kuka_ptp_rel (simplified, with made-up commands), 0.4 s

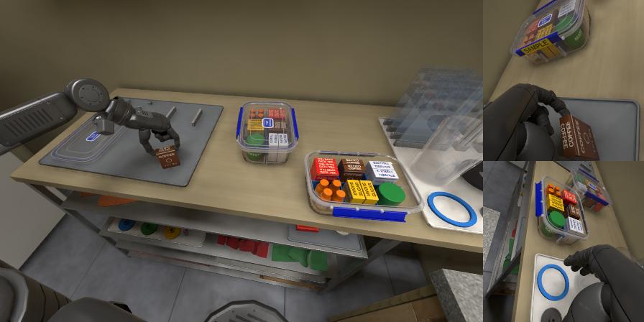R joints 97 71 -75 64 120 -98 -75, 459 -479 1022, 0 0 -100, 26 97 0, 96, tips 15 -12 123, 21 106 124, 4 106 125, -13 107 122, -28 104 102. L joints 88 87 -83 103 108 -58 -31, 435 399 931, 0 0 -100, -74 68 0, 33, tips 12 -14 125, 23 -79 126, 6 -43 74, -10 -40 66, -21 -39 60. Torso joints 249. Base. Head 19 43. Camera 109 27 1337, 63 24 -73, 33 -94 -3

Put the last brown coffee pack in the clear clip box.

L: PTP_REL {A1 0.59, A2 -0.05, A3 0.57, A4 -0.06, A5 0.08, A6 -1.07, A7 0.40}
L: GRIP(16.9)
L: SET_index({index_x -1.2, index_y -1.2, index_z 0.2})
